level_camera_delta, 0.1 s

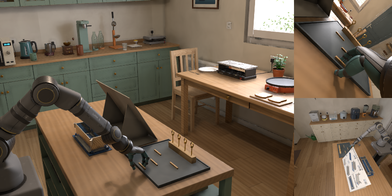R -63 697 1180, 6 100 4, 87 -7 49, 33, tips 12 17 105, 17 62 106, 3 62 106. Base. Camera 716, -1 31 95, 100 4 0

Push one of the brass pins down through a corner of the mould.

R481500489500500500499t500500500i500499500m500499500 B500500500
